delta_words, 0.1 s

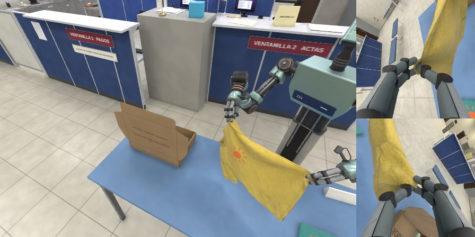R 249 621 678, -30 54 -79, -69 -69 -21, 0, tips 0 -6 146, 12 2 147, -12 1 146. L 477 621 349, -84 54 1, 44 69 57, 0, tips 0 8 146, 12 -4 148, -12 -1 146. Base. Camera 1122, -1 67 74, 100 2 0

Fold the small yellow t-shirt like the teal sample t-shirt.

R near 1 tipaway 0 open 1t500532479i500473483m500477486 L near 1 tipaway 0t500468479i500529483m500522486 B488546456
